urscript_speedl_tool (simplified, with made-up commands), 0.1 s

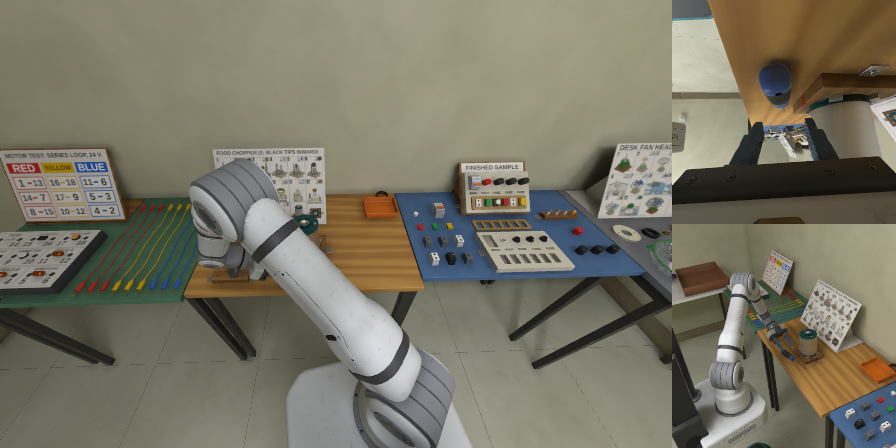R -153 643 453, 79 57 22, -27 0 96, 50. Base. Camera 710, 0 71 71, 100 0 0

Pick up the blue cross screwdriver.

speedl(in_tool([0.007, 0.002, 0.003, 0.00, 0.00, 0.00]), a=5)
rq_move(140)
set_base([0.000, 0.000, 0.00])
